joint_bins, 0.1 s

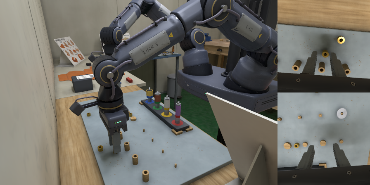R joints 2 51 21 80 -41 63 36, 549 -117 911, 0 0 -100, 0 -100 0, 42. L joints -8 69 -14 49 -8 64 7, 652 166 846, 0 0 -100, 0 -100 0, 29. Torso joints 529. Base. Camera 756 577 1174, -39 -85 -37, -90 43 -3

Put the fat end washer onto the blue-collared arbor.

132 136 126 114 128 130 118 97 128 128 128 128 128 128 128 67 128 128 128 128
